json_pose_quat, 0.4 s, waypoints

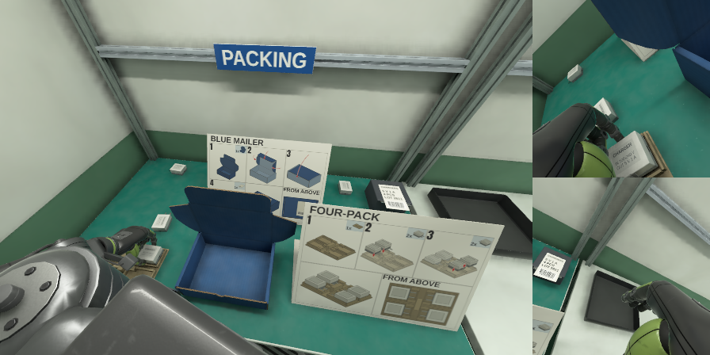R 483 -389 388, 0 0 -100, 100 0 0, 96, tips 15 -12 123, 21 106 124, 4 106 125, -13 107 122, -28 104 102. L 160 477 45, -1 1 -100, -95 -31 1, 27, tips 15 -17 124, 15 -74 125, 6 -44 64, -10 -42 57, -22 -41 52. Base. Camera 93 37 628, 63 32 -71, 45 -89 0
{"right": {"position": [0.483, -0.389, 0.388], "rotation": [0.000, -0.707, -0.707, 0.000], "gripper": 0.096, "thumb": [0.015, -0.012, 0.123], "index": [0.021, 0.106, 0.124], "middle": [0.004, 0.106, 0.125], "ring": [-0.013, 0.107, 0.122], "little": [-0.028, 0.104, 0.102]}, "left": {"position": [0.160, 0.477, 0.045], "rotation": [0.000, -0.809, 0.588, 0.004], "gripper": 0.027, "thumb": [0.015, -0.017, 0.124], "index": [0.015, -0.074, 0.125], "middle": [0.006, -0.044, 0.064], "ring": [-0.010, -0.042, 0.057], "little": [-0.022, -0.041, 0.052]}, "base": [0.000, 0.000, 0.000]}

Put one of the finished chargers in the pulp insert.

{"right": {"position": [0.483, -0.390, 0.388]}, "left": {"position": [0.160, 0.477, 0.031], "rotation": [0.001, -0.809, 0.588, 0.005], "gripper": 0.012, "thumb": [0.015, -0.024, 0.123], "index": [0.016, -0.067, 0.124]}}
